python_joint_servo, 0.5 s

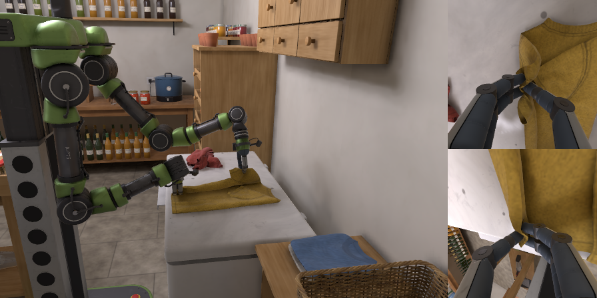R joints -17 -9 117 64 -82 113, 381 40 886, 0 47 -88, 1 -88 -47, 0, tips 0 -6 145, 12 7 146, -12 8 146. L joints -10 35 79 30 -101 106, 672 92 943, 11 16 -98, 1 -99 -16, 0, tips 0 9 145, 12 -3 146, -12 -3 147. Torso joints 617. Base. Camera 389 -1193 1484, 14 94 -32, 99 -15 1
right.servo_j([-0.304, -0.165, 2.044, 1.110, -1.424, 1.966])
right.gripper.move(0.000)
right.move_thumb(0.000, -0.006, 0.145)
right.move_index(0.012, 0.007, 0.146)
right.move_middle(-0.012, 0.008, 0.146)
left.servo_j([-0.166, 0.603, 1.382, 0.525, -1.757, 1.855])
left.gripper.move(0.000)
left.move_thumb(0.000, 0.009, 0.145)
left.move_index(0.012, -0.003, 0.146)
left.move_middle(-0.012, -0.003, 0.147)
torso.move(0.617)
base.move(0.000, 0.000, 0.000)

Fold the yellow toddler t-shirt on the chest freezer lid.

right.servo_j([-0.273, -0.179, 2.032, 1.153, -1.426, 1.920])
right.move_thumb(0.000, 0.021, 0.127)
right.move_index(0.012, -0.015, 0.135)
right.move_middle(-0.012, -0.014, 0.135)
left.servo_j([-0.277, 0.630, 1.283, 0.374, -1.678, 1.879])
left.move_thumb(0.000, -0.019, 0.128)
left.move_index(0.012, 0.017, 0.135)
left.move_middle(-0.012, 0.020, 0.134)
